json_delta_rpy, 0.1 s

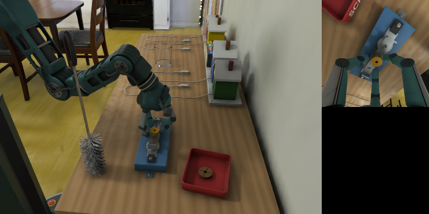R 472 -243 68, 0 0 -100, -96 29 0, 40, tips 0 -28 153, 26 15 153, -24 14 153. Base. Camera 359 -867 584, 17 81 -57, 98 -21 -1

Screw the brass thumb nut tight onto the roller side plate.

{"arm": {"position": {"x": -0.2, "y": -0.8, "z": 0.0}, "rotation": {"roll": 0.0, "pitch": -0.1, "yaw": 3.9}, "grip": 0.25}}
